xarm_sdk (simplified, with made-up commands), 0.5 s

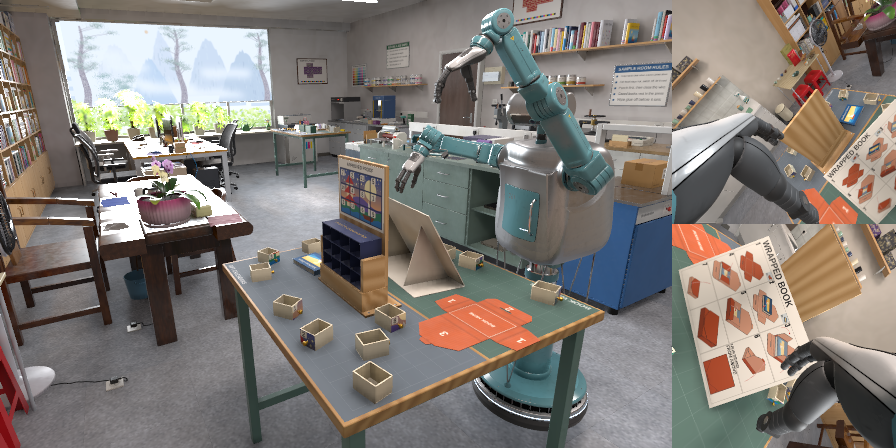R 530 -179 257, 14 -22 -97, 83 55 0, 72, tips 15 3 124, 21 90 125, 4 90 125. L 545 189 600, 0 0 -100, -100 0 0, 96, tips 15 12 123, 21 -106 124, 4 -106 125. Base. Camera 1192 1327 628, -23 -93 -30, -97 25 -3
right.set_servo_cartesian([530.2, -178.6, 257.3, -179.9, 15.2, 123.7])
right.set_gripper_position(638)
right.move_thumb(14.9, 3.2, 124.1)
right.move_index(21.1, 90.1, 125.3)
right.move_middle(4.3, 90.4, 125.3)
left.set_servo_cartesian([545.3, 189.3, 599.7, -179.8, 0.0, -90.1])
left.set_gripper_position(850)
left.move_thumb(15.2, 12.0, 123.1)
left.move_index(21.2, -105.7, 124.2)
left.move_middle(4.1, -106.2, 125.3)
base.move(0.0, 0.0, 0.0)

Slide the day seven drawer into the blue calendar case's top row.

right.set_servo_cartesian([530.0, -177.3, 257.8, -179.9, 15.3, 123.7])
right.set_gripper_position(640)
right.move_thumb(15.4, 3.0, 124.9)
right.move_index(21.0, 90.5, 125.9)
right.move_middle(4.3, 90.6, 125.3)
left.set_servo_cartesian([544.6, 191.1, 600.3, -179.7, -0.2, -90.1])
base.move(-54.9, 114.2, -6.4)
